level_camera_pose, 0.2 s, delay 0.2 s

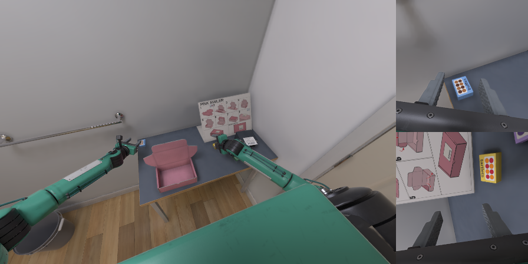R 111 659 558, -38 58 72, 26 81 -52, 66. L -415 661 563, 5 39 92, 97 19 -14, 57. Base. Camera 1556, 0 72 70, 100 0 0
R528665389462558572526581448066 L396665391505539592597519486057 B500500500

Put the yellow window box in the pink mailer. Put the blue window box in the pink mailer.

R533668397491584554470550419071 L398674404486569571598502518057
